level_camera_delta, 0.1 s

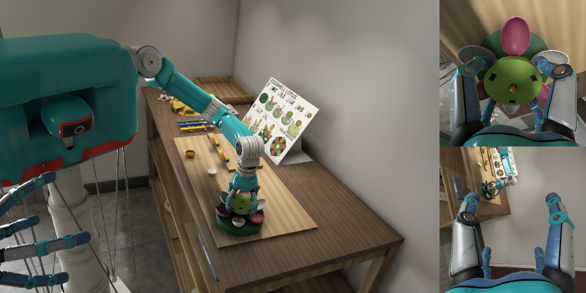R -206 340 322, 63 24 74, 76 -37 -53, 126, tips 0 -73 123, 72 0 123, 0 72 123, -72 0 123. L 126 683 804, 0 100 -1, 80 0 60, 91, tips 0 54 123, 53 0 123, 0 -51 123, -51 0 124. Base. Camera 769, 4 51 86, 100 -8 0

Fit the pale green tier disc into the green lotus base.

R500500500 L500483504500500500512t500505500i506500500m500492500r493500500 B500500500
